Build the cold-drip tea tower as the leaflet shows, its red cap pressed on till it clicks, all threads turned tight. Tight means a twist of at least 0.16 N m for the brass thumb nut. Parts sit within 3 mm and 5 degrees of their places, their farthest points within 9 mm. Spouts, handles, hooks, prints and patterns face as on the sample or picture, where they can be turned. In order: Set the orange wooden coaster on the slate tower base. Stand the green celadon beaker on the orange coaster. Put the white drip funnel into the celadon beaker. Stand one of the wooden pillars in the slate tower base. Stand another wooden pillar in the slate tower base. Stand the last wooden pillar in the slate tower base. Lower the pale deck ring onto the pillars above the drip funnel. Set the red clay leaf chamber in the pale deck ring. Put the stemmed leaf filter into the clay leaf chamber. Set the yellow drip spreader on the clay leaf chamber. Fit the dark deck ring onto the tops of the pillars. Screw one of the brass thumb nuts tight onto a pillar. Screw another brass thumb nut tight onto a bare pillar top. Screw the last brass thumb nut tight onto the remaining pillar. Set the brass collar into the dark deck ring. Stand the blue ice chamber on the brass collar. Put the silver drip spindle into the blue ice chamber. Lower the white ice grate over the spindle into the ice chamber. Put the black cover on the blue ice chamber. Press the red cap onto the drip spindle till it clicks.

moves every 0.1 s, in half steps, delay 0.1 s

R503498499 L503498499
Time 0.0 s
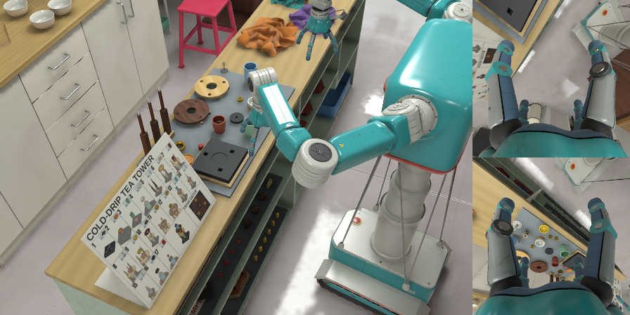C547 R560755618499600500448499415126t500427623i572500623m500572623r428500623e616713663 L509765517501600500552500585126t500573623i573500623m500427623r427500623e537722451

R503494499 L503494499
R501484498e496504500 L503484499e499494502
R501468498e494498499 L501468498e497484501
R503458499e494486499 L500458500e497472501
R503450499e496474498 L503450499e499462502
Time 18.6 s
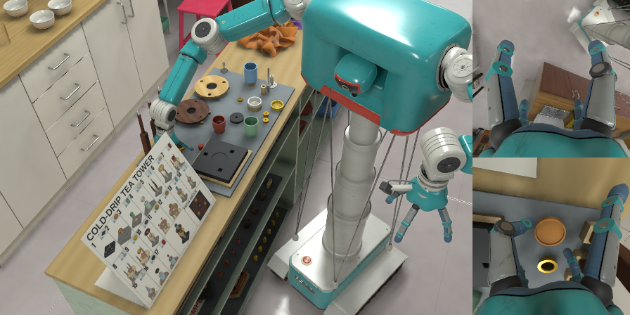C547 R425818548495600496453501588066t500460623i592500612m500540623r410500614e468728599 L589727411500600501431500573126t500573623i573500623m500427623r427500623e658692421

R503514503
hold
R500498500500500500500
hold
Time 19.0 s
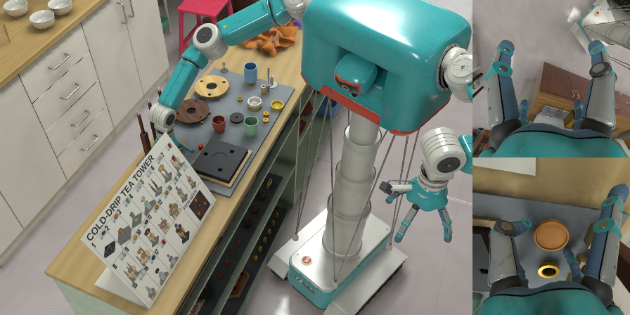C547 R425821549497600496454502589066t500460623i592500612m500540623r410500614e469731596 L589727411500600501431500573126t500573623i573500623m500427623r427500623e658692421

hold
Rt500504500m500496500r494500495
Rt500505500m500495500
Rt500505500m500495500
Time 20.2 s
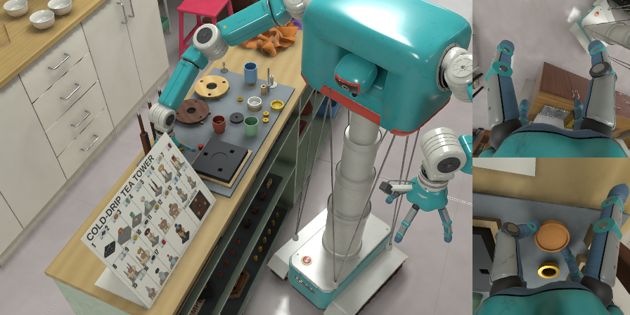C547 R425822548497600496454502589049t500469623i592500612m500531623r405500610e469731596 L589727411500600501431500573126t500573623i573500623m500427623r427500623e658692421

R501478503t500518493i496500503m500475489
R502460505i498500502r505500504
R518450514500496500500r504500503e484460541
R536452527500492500500e485452559
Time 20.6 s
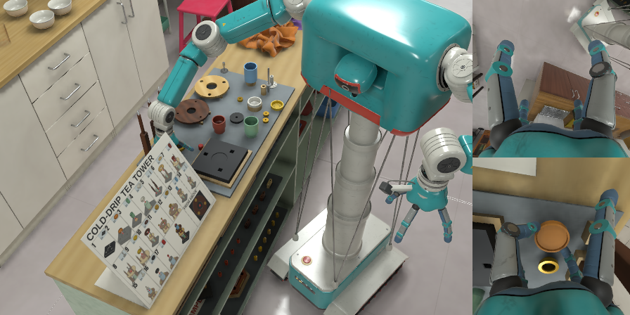C547 R425818549497600496454502589048t500470623i585500617m500531623r412500615e468728599 L589727411500600501431500573126t500573623i573500623m500427623r427500623e658692421

R559468541500486500500
R577484544499482497500i499500501m500475490r502500501
R589492525499478497500
R595490497500478500500
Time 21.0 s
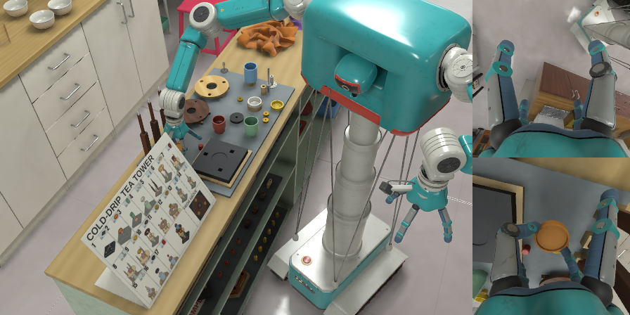C547 R437811556497600496446502584048t500470623i586500617m500531623r415500617e467720613 L589727411500600501431500573126t500573623i573500623m500427623r427500623e658692421

R595490478500476500500r502500501
R592492468500476500500r503500502
R590492467501478498500
R583494468501480498500e498508480
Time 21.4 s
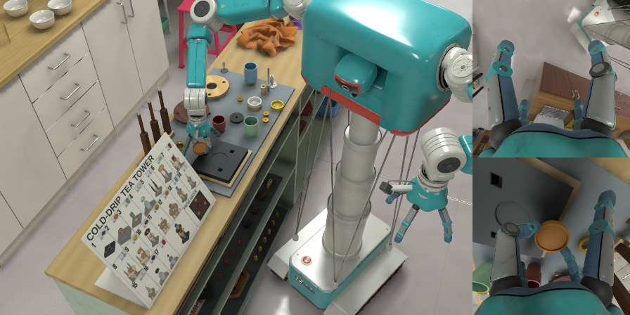C547 R457810553497600496432501574048t500470623i584500618m500531623r417500619e467718616 L589727411500600501431500573126t500573623i573500623m500427623r427500623e658692421

R560504478500486500500e499512478
R536516487500492500500
R518514495
R504502500498498499500
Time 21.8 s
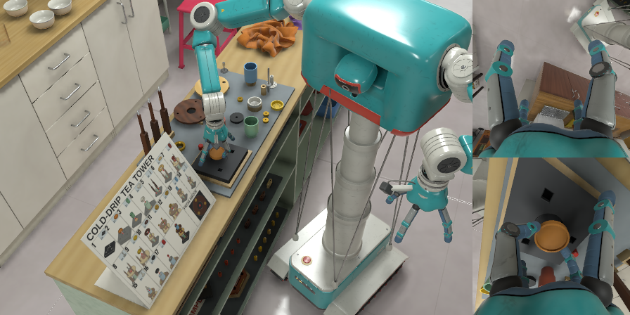C547 R470811548498600496425501566048t500470623i584500618m500531623r419500620e467721612 L589727411500600501431500573126t500573623i573500623m500427623r427500623e658692421

hold
R502498501500500500500
R500498500
hold
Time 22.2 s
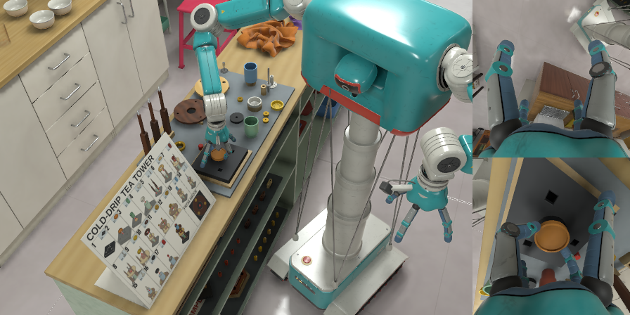C547 R471812548499600495424502565048t500470623i584500618m500531623r419500620e467722612 L589727411500600501431500573126t500573623i573500623m500427623r427500623e658692421

hold
hold
R502504501
R503512499503500499500
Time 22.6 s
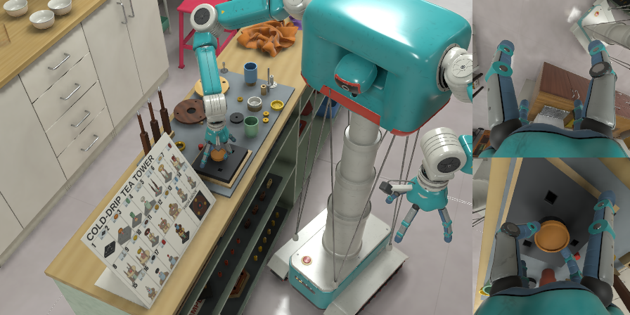C547 R470812548499600496424502565048t500470623i584500618m500531623r419500620e467722612 L589727411500600501431500573126t500573623i573500623m500427623r427500623e658692421

R503516499
R500514500
hold
hold
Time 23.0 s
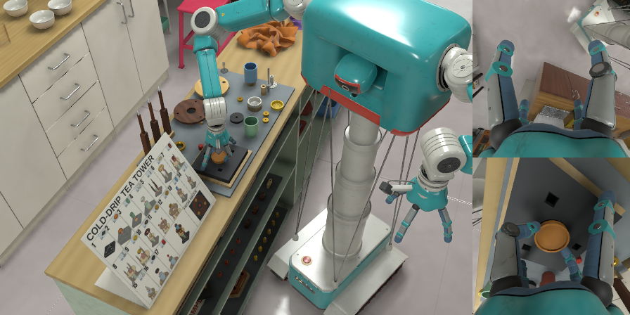C547 R470815547499600497424501565048t500470623i584500618m500531623r419500620e468724611 L589727411500600501431500573126t500573623i573500623m500427623r427500623e658692421

hold
Rt500509497m500487496
Rt500499500m500499500
Rt500498500m500501500
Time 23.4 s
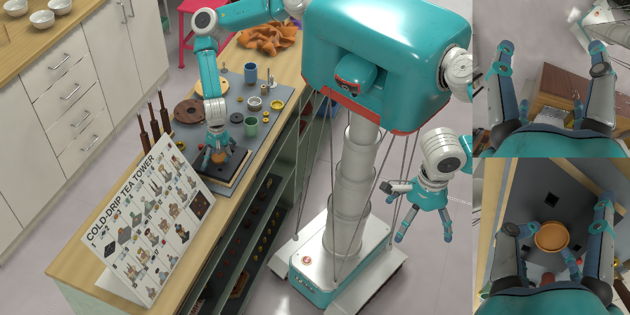C547 R470815547499600497424501565048t500469623i584500618m500531623r419500620e468724611 L589727411500600501431500573126t500573623i573500623m500427623r427500623e658692421

Rt500498500m500503500
Rt500497500m500504500
Rt500494500i504500498m500506500r496500497
Rt500495500i505500496r492500495
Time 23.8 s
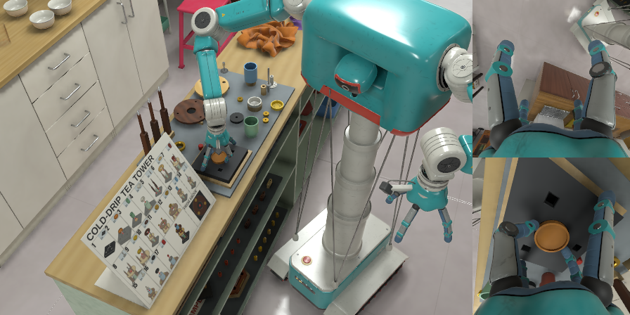C547 R470815547499600497424501565056t500466623i584500618m500534623r419500620e468724611 L589727411500600501431500573126t500573623i573500623m500427623r427500623e658692421

Ri510500493r489500492
Ri509500493r489500492
Ri508500494r493500494
R502490501r494500495
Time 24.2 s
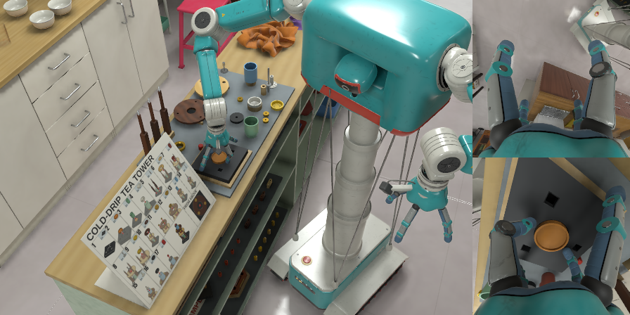C547 R470815547499600497424501565063t500462623i591500613m500538623r410500614e468724611 L589727411500600501431500573126t500573623i573500623m500427623r427500623e658692421

R502478501r497500497
R500470500i501500499r497500497
R500468500r498500498
R499474502
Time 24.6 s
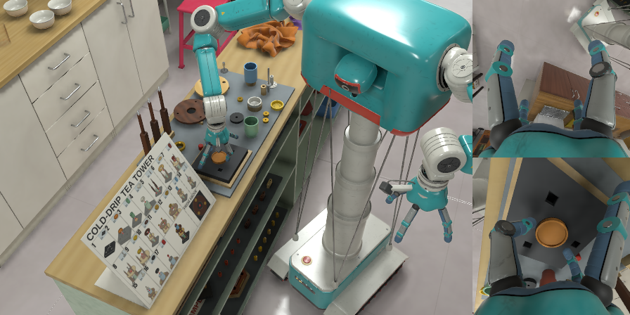C547 R471812547499600497424501565064t500461623i595500609m500538623r406500610e467722611 L589727411500600501431500573126t500573623i573500623m500427623r427500623e658692421

hold
hold
hold
hold
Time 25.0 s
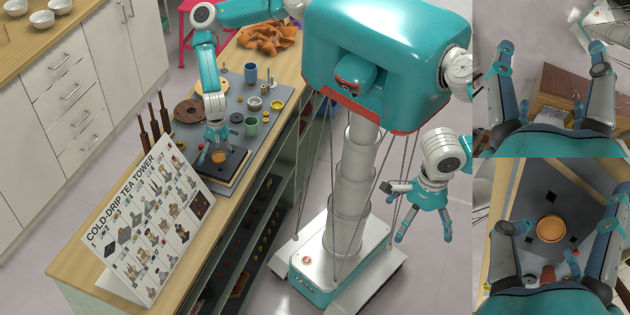C547 R470809547499600497424501565064t500461623i595500610m500538623r404500609e467720612 L589727411500600501431500573126t500573623i573500623m500427623r427500623e658692421

Rm500501500
Rt500495501i498500501m500505501r503500502
Rt500484503i491500507m500516503r510500508
Rt500474502i483500511m500527502r518500512
Rt500472499i482500510m500529499r520500512
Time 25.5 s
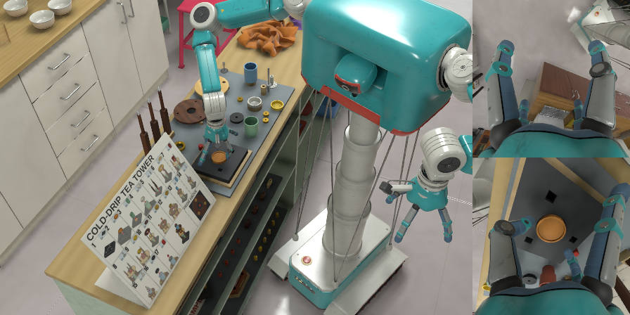C547 R470809547499600497424501565074t500456624i591500613m500544624r407500611e467721612 L589727411500600501431500573126t500573623i573500623m500427623r427500623e658692421

Ri487500506
Rt500490497i494500501
R500496500t500496499i500500499
hold
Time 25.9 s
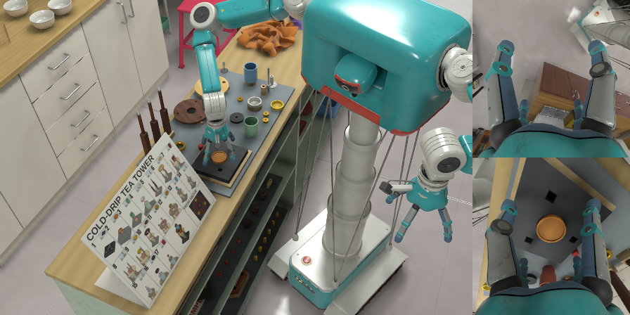C547 R470809547499600497424501565126t500429624i571500625m500571624r426500622e467721612 L589727411500600501431500573126t500573623i573500623m500427623r427500623e658692421

R502494501t500505500i498500498m500497499r505500500
R504478506t500513500i489500499m500489499r513500500
R508464512500498500500m500489500r512500500
R527464533500496500500t500510500i490500500m500489500r511500500
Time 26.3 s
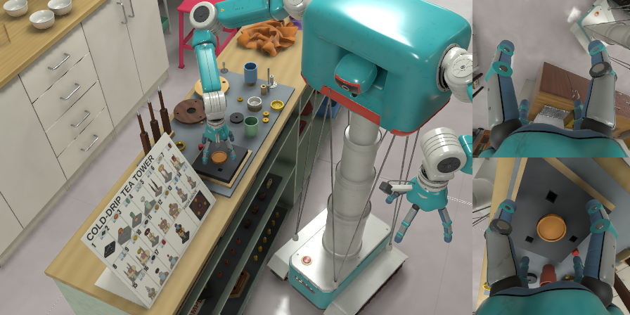C547 R471806548499600497424501565116t500436624i565500624m500565624r435500623e466718614 L589727411500600501431500573126t500573623i573500623m500427623r427500623e658692421

R547474557500492500500t500506500i489500500m500489500r511500500e504470545
R558486573502490501500t500505500i489500500m500489500r512500500
R561494576503490499500t500505500i489500500m500489500r511500500
R563498577503490499500t500506500i489500500m500489500r511500500
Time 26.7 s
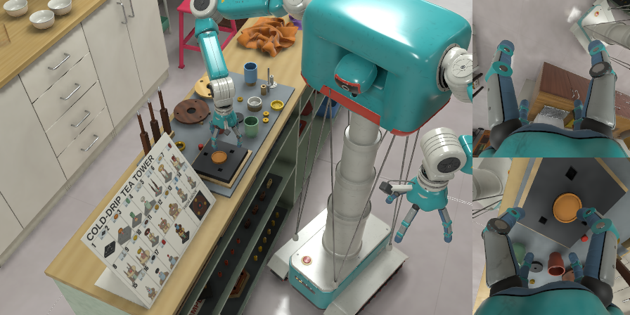C547 R479802558499600497421501561097t500444624i554500624m500554623r446500623e467714622 L589727411500600501431500573126t500573623i573500623m500427623r427500623e658692421

R563498577501488498500t500507500i490500500m500490500r505500500
R562498574500488500500t500508500i495500500m500495500r505500500
R559498571500490500500t500508500i496500500m500496500r504500500
R547498557503492499500t500501500i499500500m500499500r501500500
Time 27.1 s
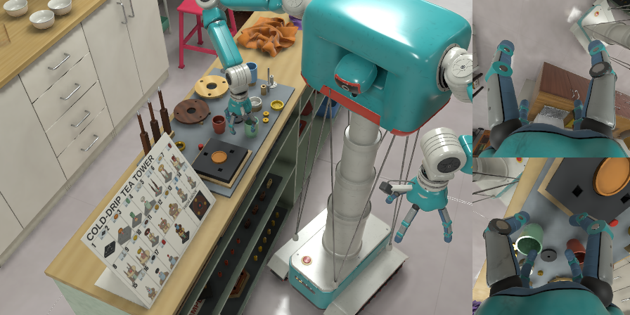C547 R492802574499600498416500554078t500451624i543500623m500543623r455500623e472711633 L589727411500600501431500573126t500573623i573500623m500427623r427500623e658692421

R531498539t500502500i490500499m500490499r510500499
R515498520500498500500t500503500i499500500m500499500r502500500
Rt500506499i493500499m500493499r507500499
R502498501t500504499i503500500m500503500r498500500
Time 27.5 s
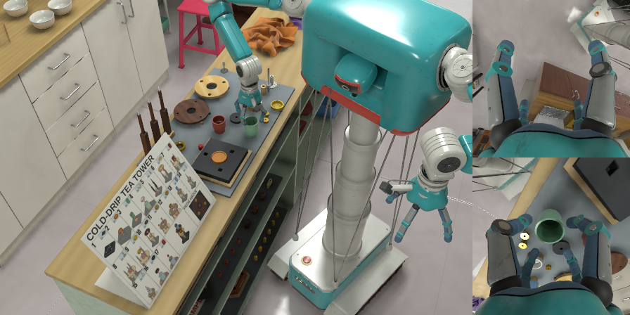C547 R499802583500600499414500551069t500455624i538500623m500538623r462500623e475709639 L589727411500600501431500573126t500573623i573500623m500427623r427500623e658692421

Rt500502500
hold
hold
hold
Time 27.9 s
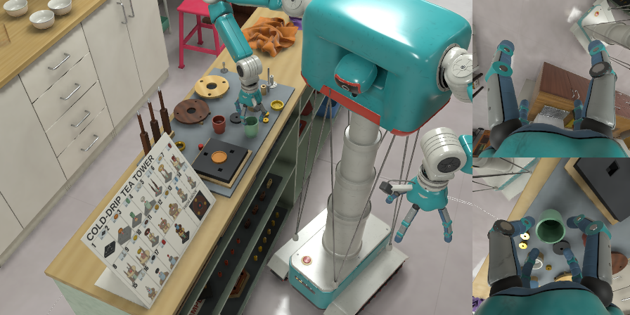C547 R499802583500600499414500551068t500459623i540500623m500540623r460500623e475709639 L589727411500600501431500573126t500573623i573500623m500427623r427500623e658692421

R501516503r499500500e495506491
R503532503501498498500e497520488
R502536501
R502530501
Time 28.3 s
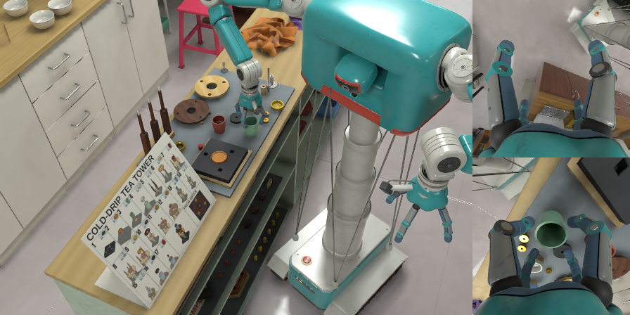C547 R500807583500600499414501551068t500459623i540500623m500540623r460500623e474711638 L589727411500600501431500573126t500573623i573500623m500427623r427500623e658692421

R502518501
hold
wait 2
Rt500505500i495500500m500495500r505500500
hold
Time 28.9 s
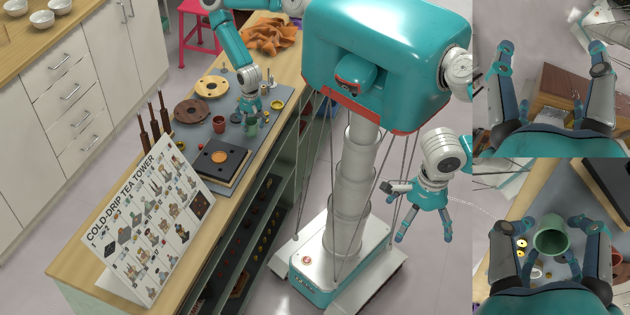C547 R500810583500600499414501551068t500459623i540500623m500540623r459500623e474715637 L589727411500600501431500573126t500573623i573500623m500427623r427500623e658692421

Rt500505500i495500500m500495500
Rt500506500i495500500m500495500r505500500
Rt500506500i495500500m500495500r505500500
Rt500506500i495500500m500495500r505500500
